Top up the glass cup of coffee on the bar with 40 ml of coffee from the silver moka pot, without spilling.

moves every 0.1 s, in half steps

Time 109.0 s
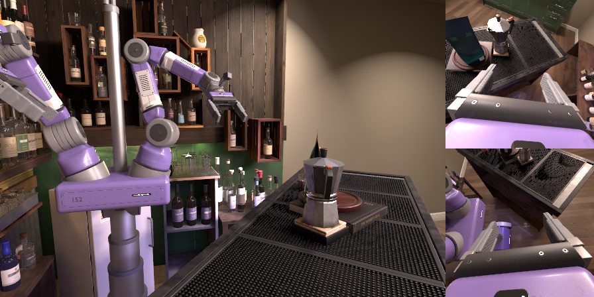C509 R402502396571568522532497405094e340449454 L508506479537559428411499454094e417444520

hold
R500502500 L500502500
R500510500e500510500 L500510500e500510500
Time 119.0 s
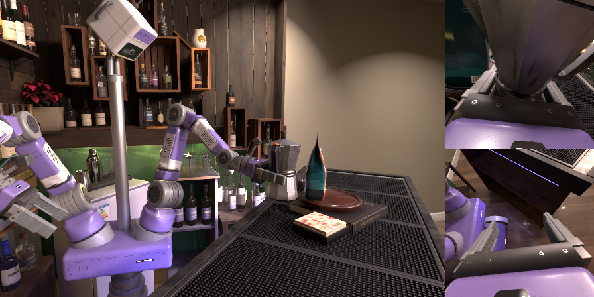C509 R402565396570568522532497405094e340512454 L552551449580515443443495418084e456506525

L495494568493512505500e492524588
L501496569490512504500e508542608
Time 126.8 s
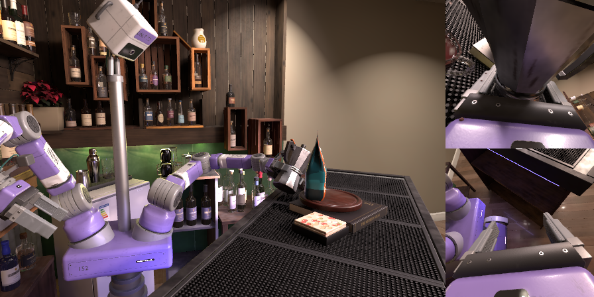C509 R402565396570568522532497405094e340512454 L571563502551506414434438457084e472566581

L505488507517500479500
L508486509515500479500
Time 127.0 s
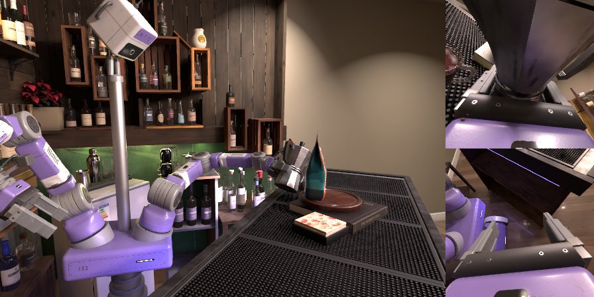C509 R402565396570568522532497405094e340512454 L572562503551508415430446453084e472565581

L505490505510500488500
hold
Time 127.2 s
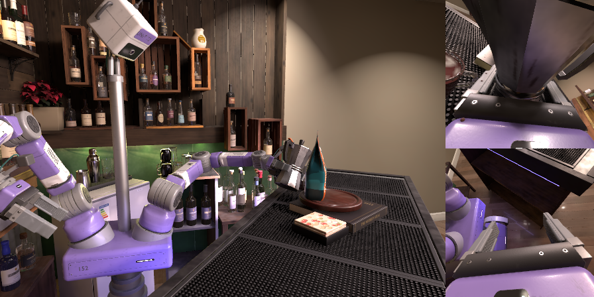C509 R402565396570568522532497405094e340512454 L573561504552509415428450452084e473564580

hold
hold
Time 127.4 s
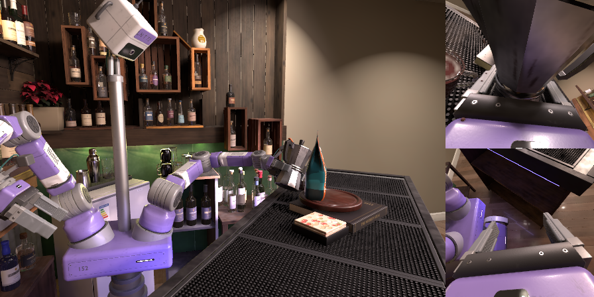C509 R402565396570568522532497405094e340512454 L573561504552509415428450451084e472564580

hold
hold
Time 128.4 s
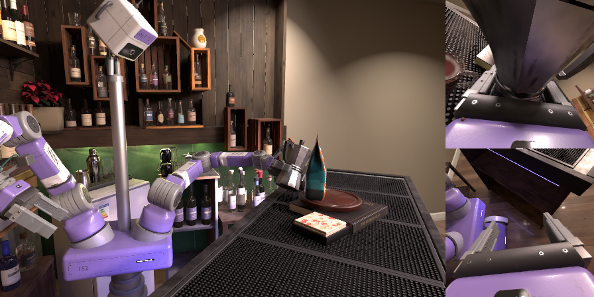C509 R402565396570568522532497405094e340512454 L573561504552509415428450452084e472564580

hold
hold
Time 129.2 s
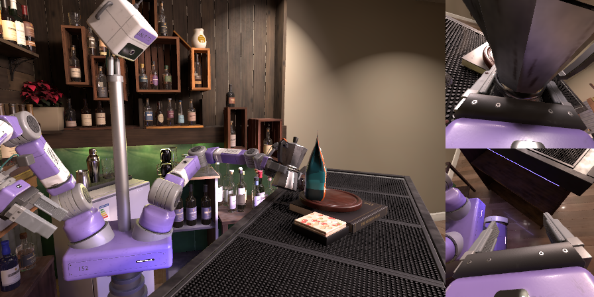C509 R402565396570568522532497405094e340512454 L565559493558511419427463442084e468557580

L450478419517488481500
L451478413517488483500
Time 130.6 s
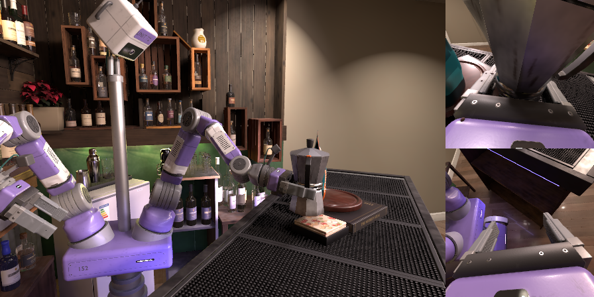C509 R402565396570568521532497405094e340512454 L568555427589517458458500409084e474509506

L550506473500480498500
L535506488500482498500
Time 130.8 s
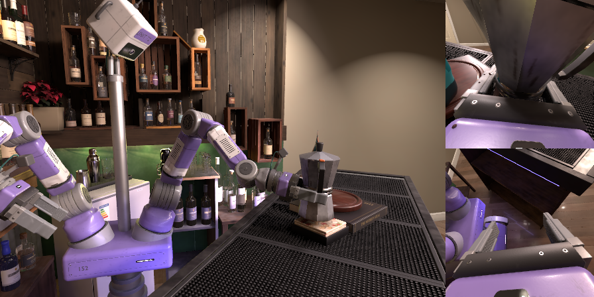C509 R402565396570568522532497405094e340512454 L573557424592516465465500407084e475511496

L522504496500486498500
L511506502500492498500
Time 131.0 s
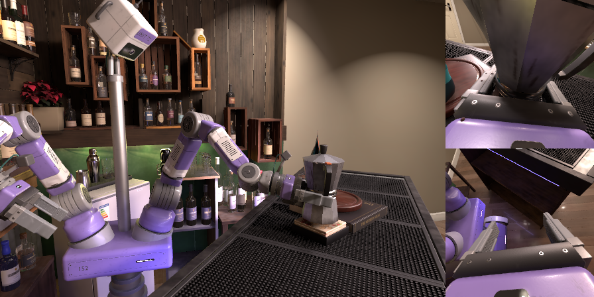C509 R402565396570568522532497405094e340512454 L575559424594516469469501405084e476512492

L505510503500496498500
L503512504
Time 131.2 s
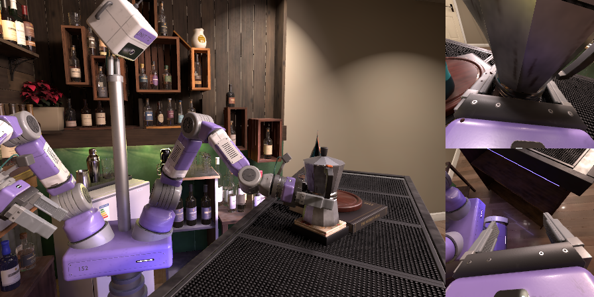C509 R402565396570568522532497405094e340512454 L575560424594516470470501405084e476513490

L500508502
L498504502500498500500
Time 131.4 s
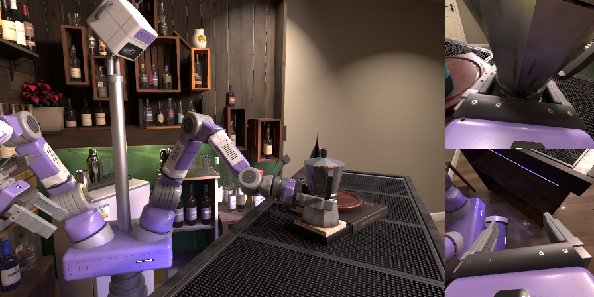C509 R402565396571568522532497405094e340512454 L575561424594515470470500405084e477513489

hold
hold
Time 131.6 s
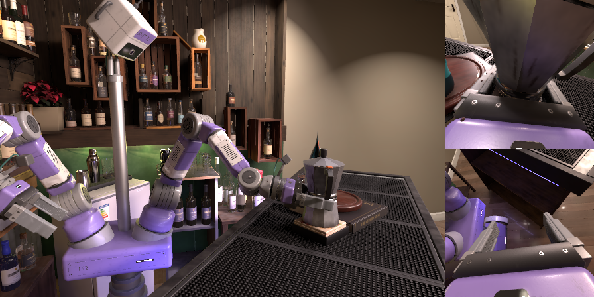C509 R402565396571568522532497405094e340512454 L575561424594515471471500404084e477513489

L500498500500500500500
hold
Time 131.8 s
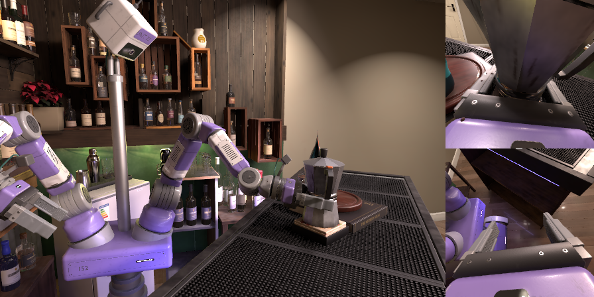C509 R402565396571568522532497405094e340512454 L575561424594515471471500404084e477513489

hold
hold
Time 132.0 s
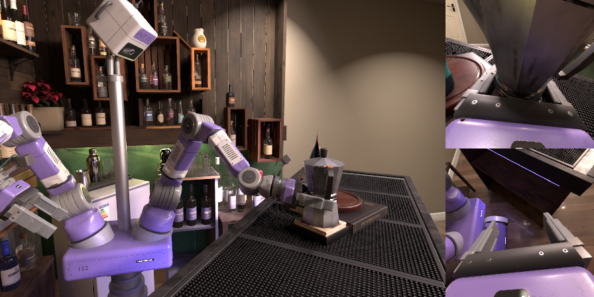C509 R402565396570568522532497405094e340512454 L575561424594515471471500404084e477513489

hold
hold
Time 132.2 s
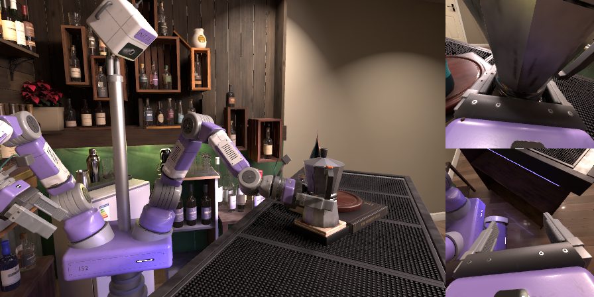C509 R402565396570568522532497405094e340512454 L575561424594515471471500404084e477513489

hold
hold
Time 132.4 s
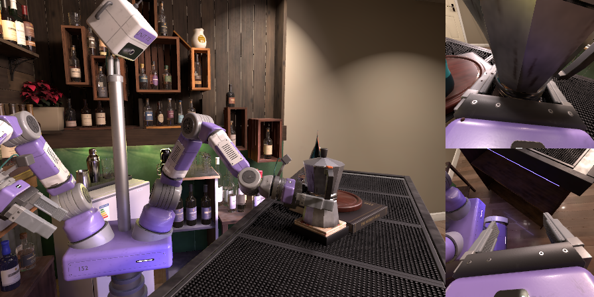C509 R402565396570568522532497405094e340512454 L575561424594515471471500404084e477513489

hold
L500500500500500500510
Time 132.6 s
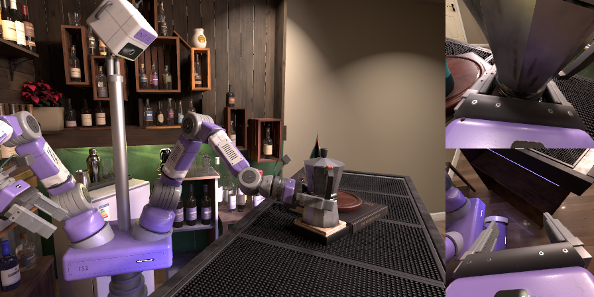C509 R402565396570568522532497405094e340512454 L575561424594515471471500404084e477513489

hold
hold
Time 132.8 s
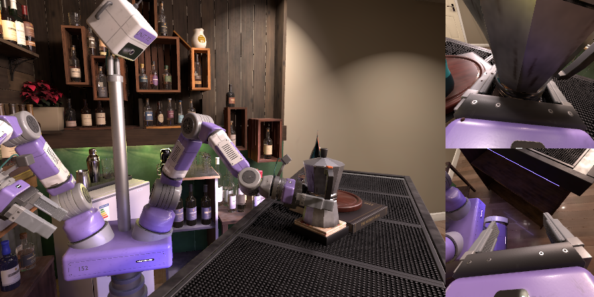C509 R402565396571568522532497405094e340512454 L575561424594515471471500404084e477513489

hold
hold
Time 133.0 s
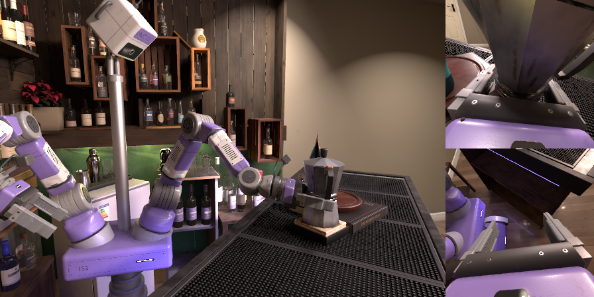C509 R402565396571568522532497405094e340512454 L575561424594515471471500404094e477513489

hold
L490500504
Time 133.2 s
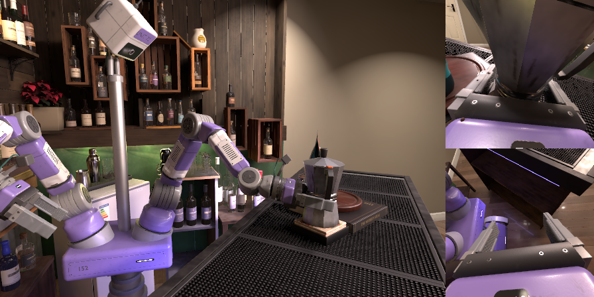C509 R402565396571568522532497405094e340512454 L575561424594515471471500404094e477513489

L471500509502500500500
L450496514
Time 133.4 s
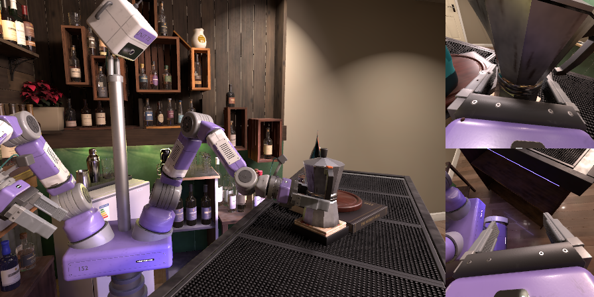C509 R402565396570568522532497405094e340512454 L571561425594515471470501404094e476513491

L431490522
L417486526
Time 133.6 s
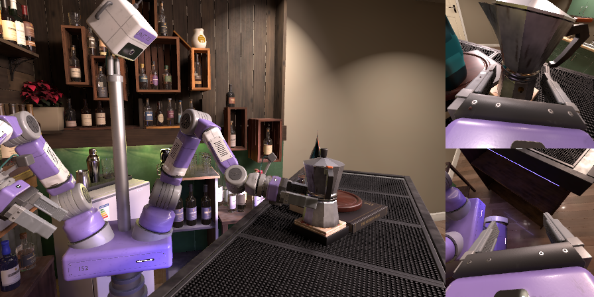C509 R402565396570568522532497405094e340512454 L563559428594515471470501404094e474511497

L411482527
L413476527
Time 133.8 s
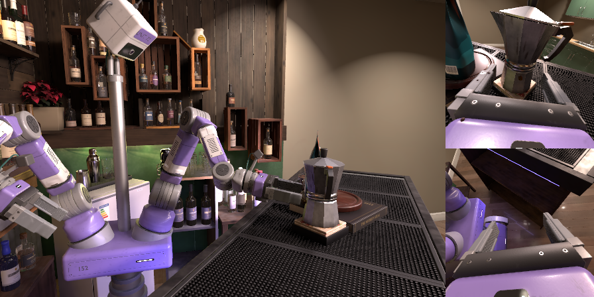C509 R402565396570568522532497405094e340512454 L553557431594515471470501405094e472509504

L419470524
L435470521
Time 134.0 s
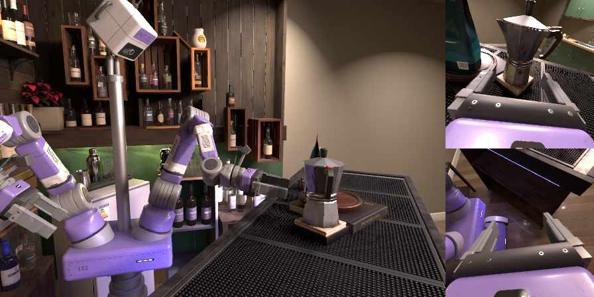C509 R402565396570568522532497405094e340512454 L545554433594515471470501405094e471508512

L454472514
L473480509
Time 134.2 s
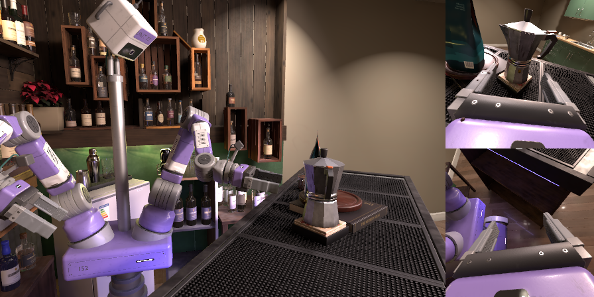C509 R402565396571568522532497405094e340512454 L540551435594515471470501404094e471509517

L488492502
hold
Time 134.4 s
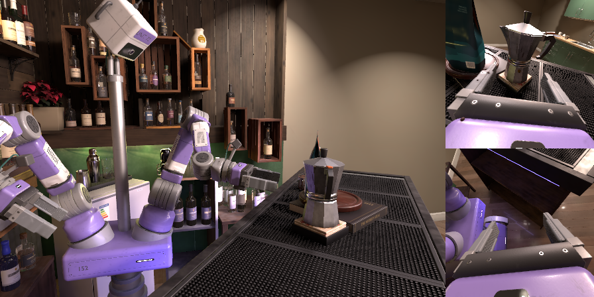C509 R402565396571568522532497405094e340512454 L540551435594515471470501404094e471509518

L500500500
hold
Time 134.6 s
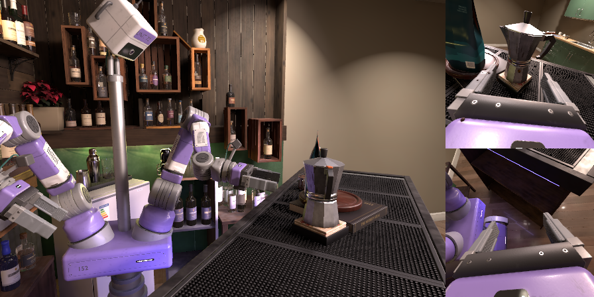C509 R402565396571568522532497405094e340512454 L540551435594515471471501404094e471509518

hold
hold
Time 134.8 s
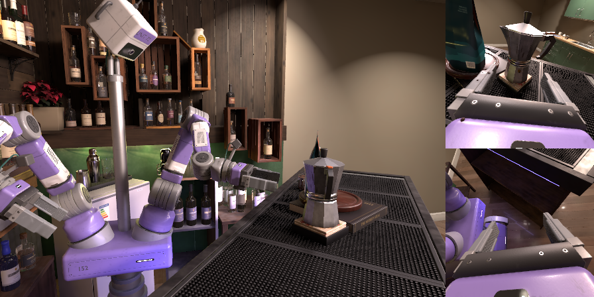C509 R402565396571568522532497405094e340512454 L540551435594515471471501404094e471509518

hold
hold
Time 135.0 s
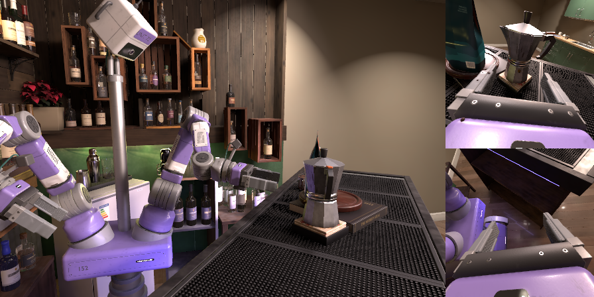C509 R402565396571568522532497405094e340512454 L540551435594515471471501404094e471509518

hold
hold
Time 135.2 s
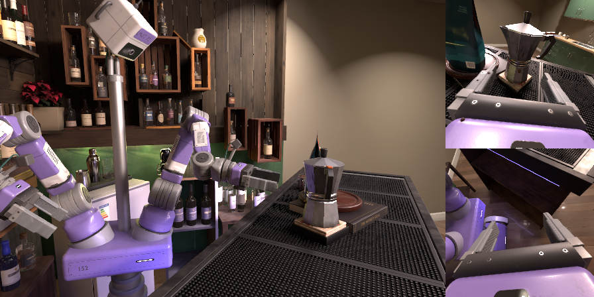C509 R402565396571568522532497405094e340512454 L540551435594515471471501404094e471509518

hold
hold
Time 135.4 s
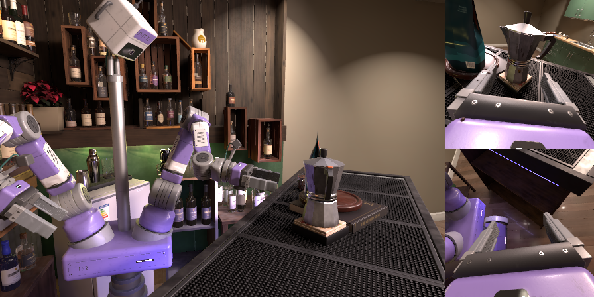C509 R402565396571568522532497405094e340512454 L540551435594515471471501404094e471509518

hold
hold
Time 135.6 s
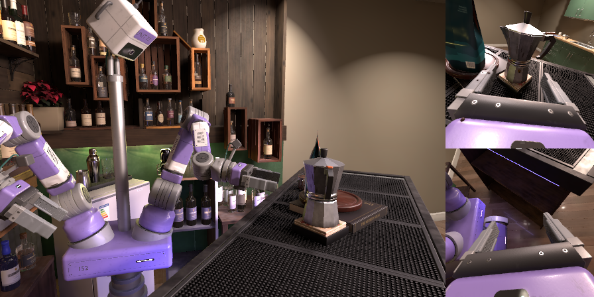C509 R402565396571568522532497405094e340512454 L540551435594515471471501404094e471509518

hold
hold
